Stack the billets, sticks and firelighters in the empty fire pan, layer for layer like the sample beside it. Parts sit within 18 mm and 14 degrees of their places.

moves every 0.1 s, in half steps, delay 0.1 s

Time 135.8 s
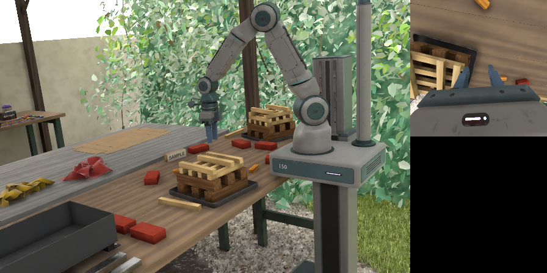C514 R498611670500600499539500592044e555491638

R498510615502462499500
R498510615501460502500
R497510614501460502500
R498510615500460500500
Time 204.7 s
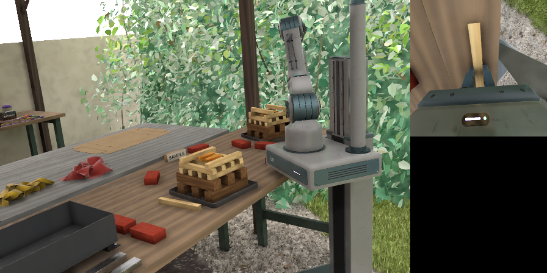C514 R608647721500600499579500438019e591504704

hold
R498478501500500500500
R494454502
R479430504500496500500
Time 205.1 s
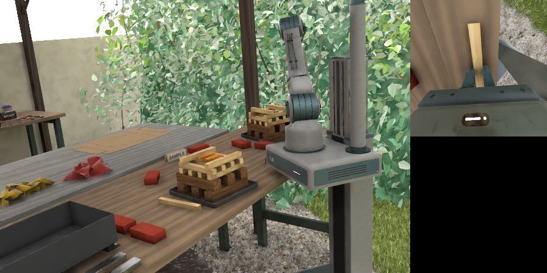C514 R608646721500600499578500438019e590503702

R460420509500492500500
R437422512499486498500
R418430512499480498500
R406442508500476500500
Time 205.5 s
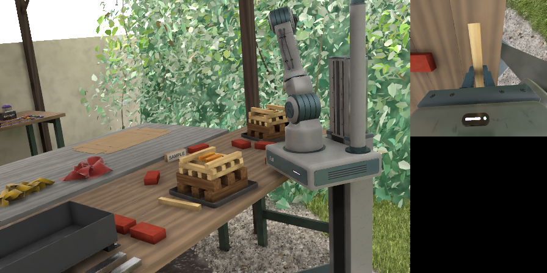C514 R600630723500600500582500443019e577494687

R399452505498474501500
R395460498498474501500
R391464493500474500500
R393468485500474500500
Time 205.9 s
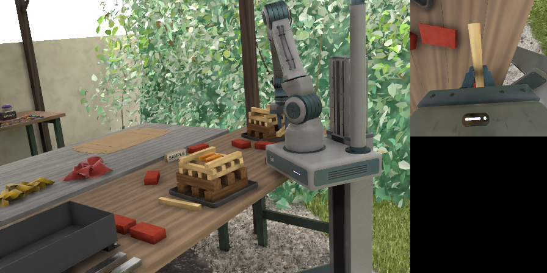C514 R579619724500600499591499458019e570489673

R393470481501476502500
R394474475499476503500
R394476468498474501500
R396478460500474500500
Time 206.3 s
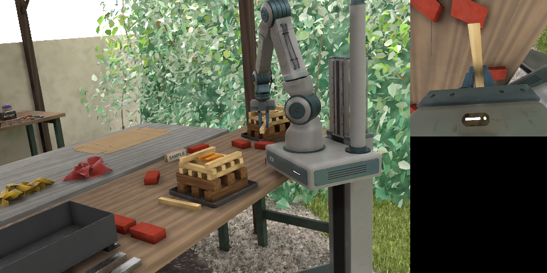C514 R557613720500600500597500475019e569487664

R397478454500474500500
R401480449500474500500
R405480444498476501500
R406482439499476503500
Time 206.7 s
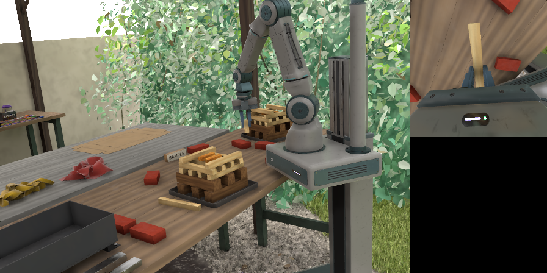C514 R535609710501600500600499495019e567487658

R412482433499474503500
R416484428500474500500
R420486423500476500500
R421486417500476500500
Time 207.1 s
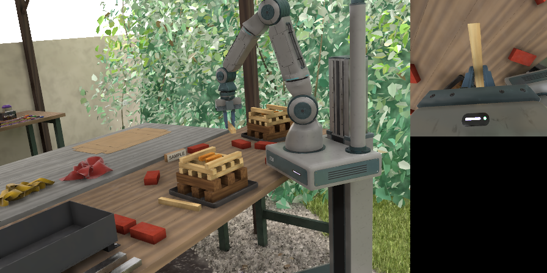C514 R516605696501600500599499513019e565486654

R428486413498474501500
R433488410498474501500
R438490407498474501500
R445490402500474500500
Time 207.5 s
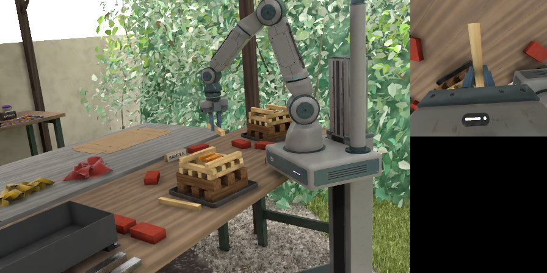C514 R501602678500600500595500531019e562487650

R450490399500474500500
R458492396500476500500e486502485
R464494395498476501500e486504485
R470496393498476501500
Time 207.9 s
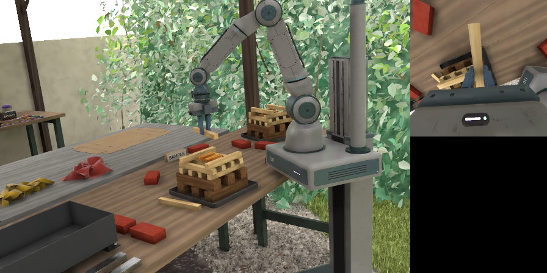C514 R490600657501600500588499548019e559488645

R474496389500474500500
R481498389500474500500
R489502393500476500500
R497506407498484501500
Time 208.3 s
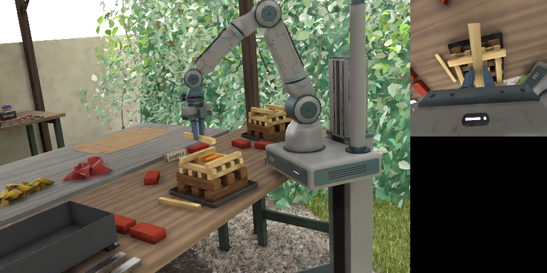C514 R485600634501600500577499564019e556489640

R502508421498490501500
R503514446
R502520470
R501516487
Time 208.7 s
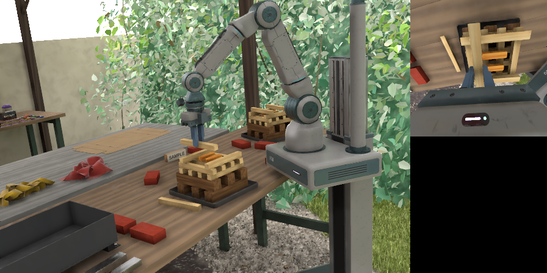C514 R485602617500600500571500570019e553490636

hold
hold
hold
hold
hold
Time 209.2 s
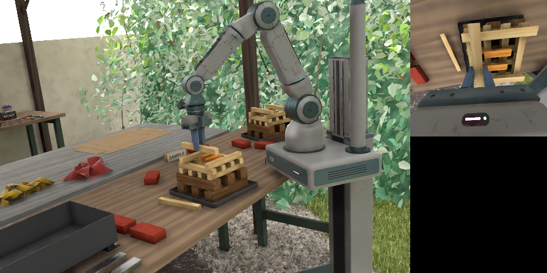C514 R485604615500600500572500570019e552491635

hold
R501500502
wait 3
R499518498
R498536497
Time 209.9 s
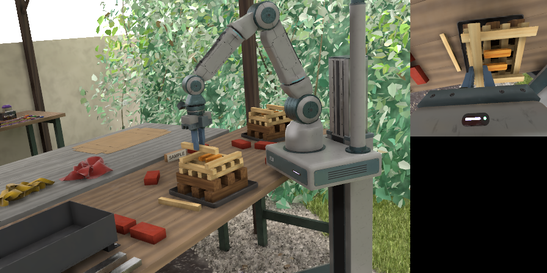C514 R485604616500600500572500570019e552491635

R498540497
R499528498500498500510
R500514500
R500504500500500500500
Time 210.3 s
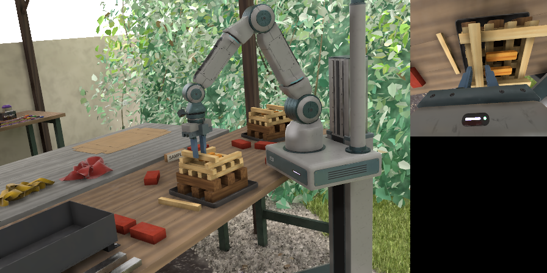C514 R485611615501600500571500570029e548493633

hold
hold
R500478500
R497456495500500500515
R486444478500498500500
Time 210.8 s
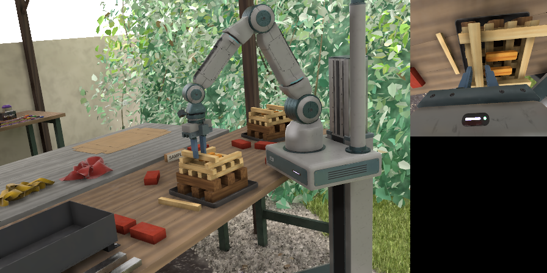C514 R485610615501600500571500570029e548493634

R473452458500496500500
R459488439500490500500
R452528429500484500500
R451558427500482500500
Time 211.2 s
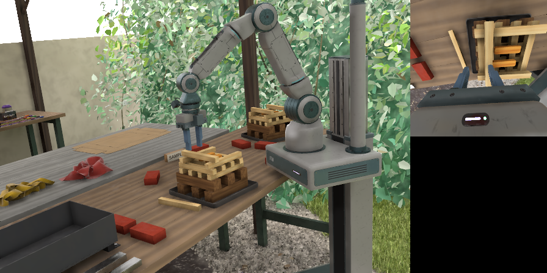C514 R480601607500600500569500573044e548493632

R455566434500482500500
R465564449500486500500
R474556462500490500500
R485546476
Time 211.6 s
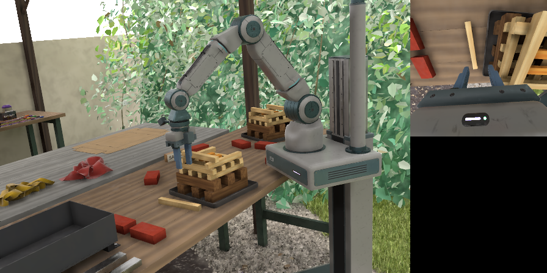C514 R470614594501600500559499580044e534502623

R491536487498498501500
R497522495
hold
hold
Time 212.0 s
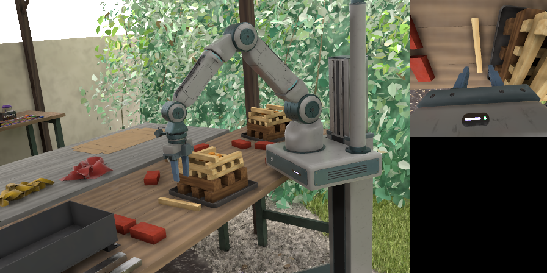C514 R468622590501600500557499582044e529507620

hold
hold
R493522507
R484546512
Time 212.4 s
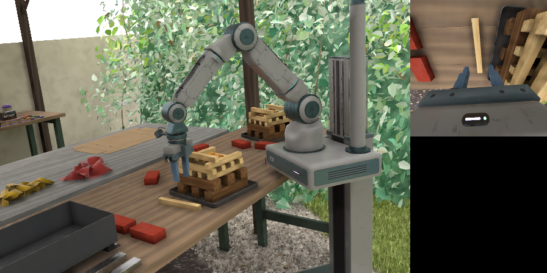C514 R468622590501600500557500582044e529507620

R477570517
R478582514
R488580510
R493570504
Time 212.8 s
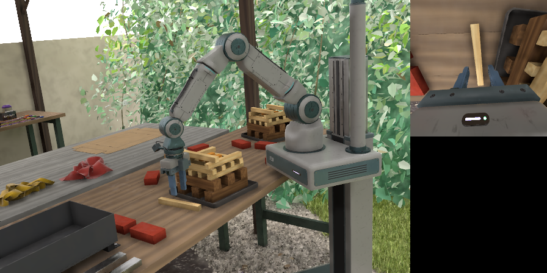C514 R464637593501600500557500582044e521515619

R498552501
R500534500
R500516500
hold
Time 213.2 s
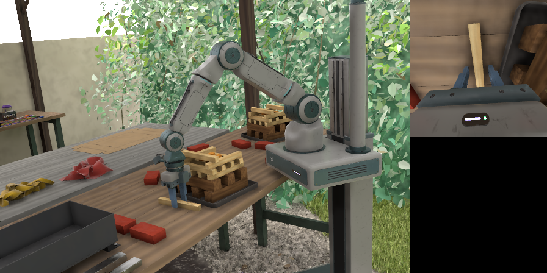C514 R464647593501600500558500582044e516521617

hold
R501500502501498502469
hold
R500500500500500500500
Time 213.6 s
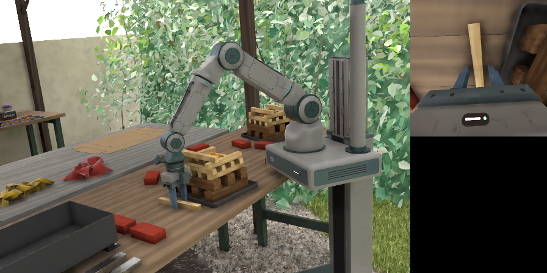C514 R464648593500600500557500582029e516522617

hold
hold
R500500500500500500493
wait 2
R501478502
R501454502
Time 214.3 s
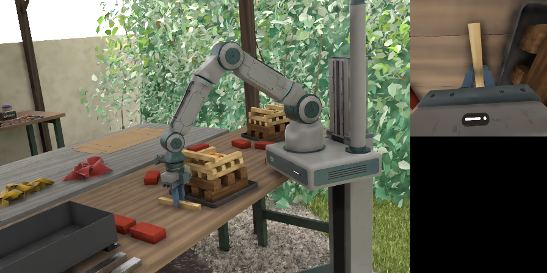C514 R464648593500600500557500582019e516522617

R503428501e527460521
R504412502500502500500
R507400507500504500500
R515394512500506500500
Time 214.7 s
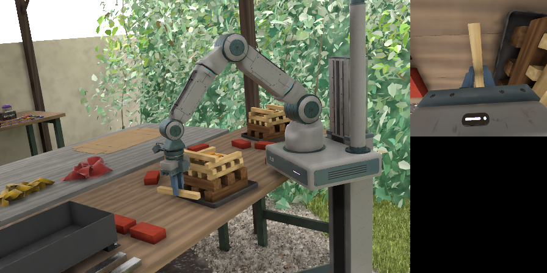C514 R464634594500600500558500582019e522514620

R523396521500508500500
R532402532501508497500
R541412542501508497500
R552424552500508500500
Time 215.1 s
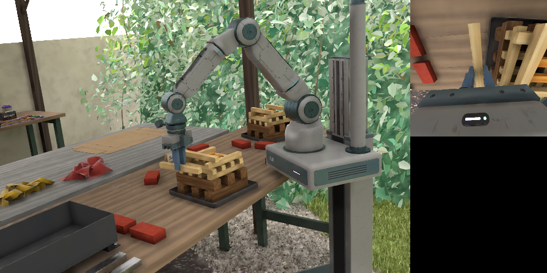C514 R468613598500600500562500579019e534502626

R563440562500508500500
R570456569500508500500
R573474574501508497500
R576488575501508497500
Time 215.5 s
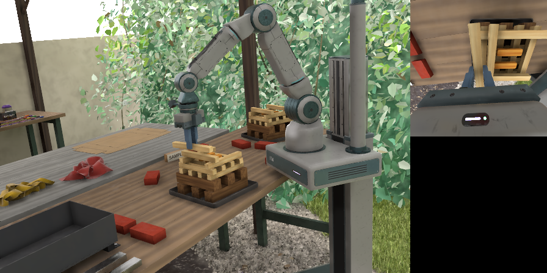C514 R481599610500600500566500575019e551491634

R576500575500508500500
R572506573500508500500
R562512565
R551518550
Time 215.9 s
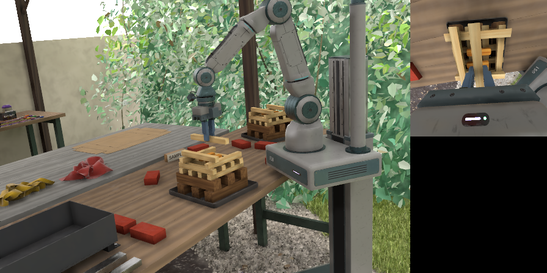C514 R497598626500600499570501571019e566486640

R533524533
R518524517
R505516508
R501506502500502500500
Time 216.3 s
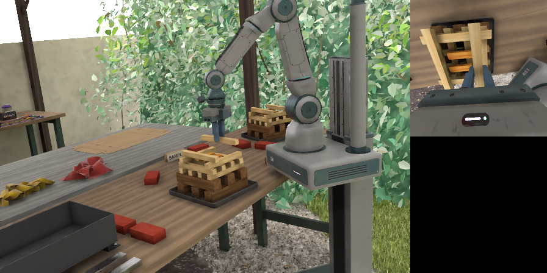C514 R505603634500600500571500571019e570485642

R500500500
hold
hold
hold
R498520501
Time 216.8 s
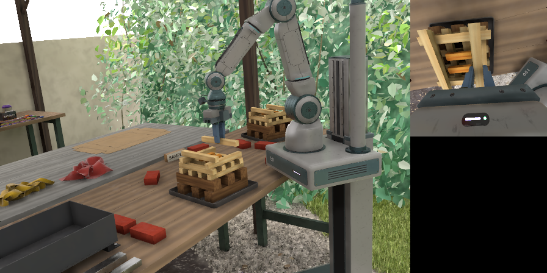C514 R505604634501600500571500570019e569485642

R498538501
R498540501
R500528500500500500510
R500516500
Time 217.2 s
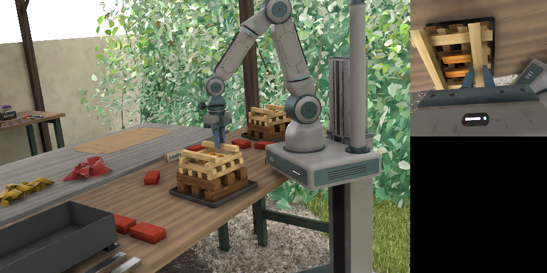C514 R504609634501600500571500570019e564486641

hold
R500500500
hold
hold
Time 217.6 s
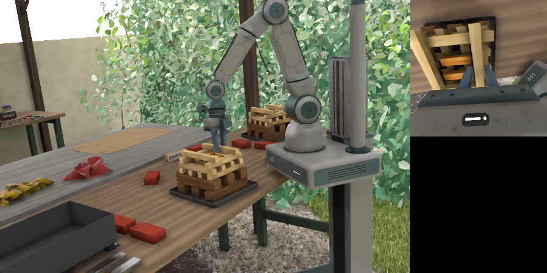C514 R504611634501600500571500570029e562487641

hold
R500482500
R500462500500500500540
R501442502500500500540
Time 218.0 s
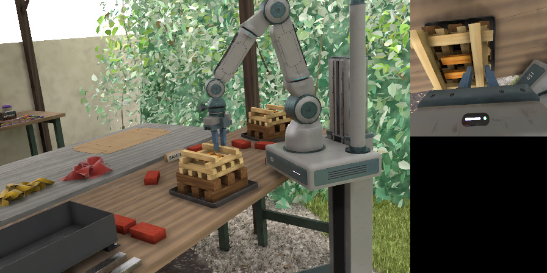C514 R504609634501600500571500570029e564486641

R502430503500500500540
R502422506500500500540
R500420512500500500540
R501430516502500499527
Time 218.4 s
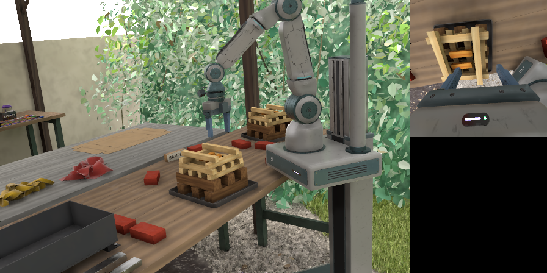C514 R505594635500600499571500570099e574484643

R501442516
R501458516
R501472516
R502488511
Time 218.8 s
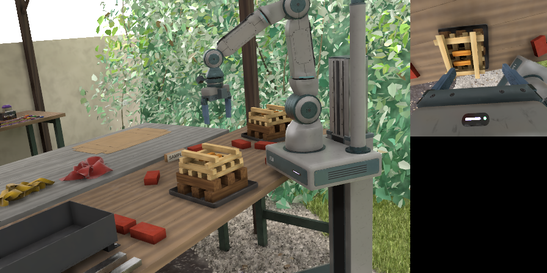C514 R505583639500600500571500570110e582484645

hold
R500500500
hold
hold
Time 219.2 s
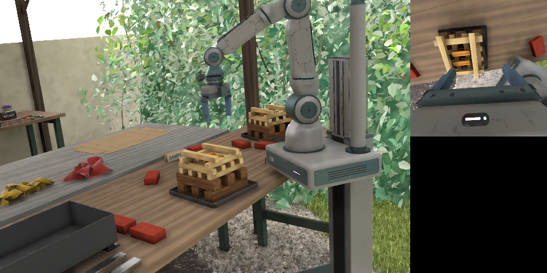C514 R505582640501600500571499570110e583484645

hold
hold
hold
hold
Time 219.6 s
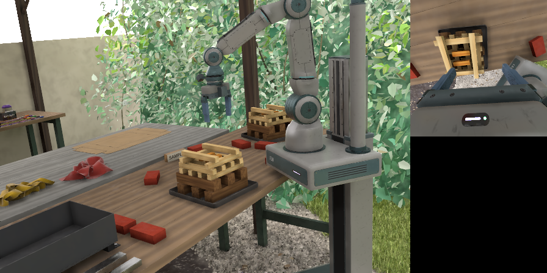C514 R505582640501600500571499570110e583484645

done
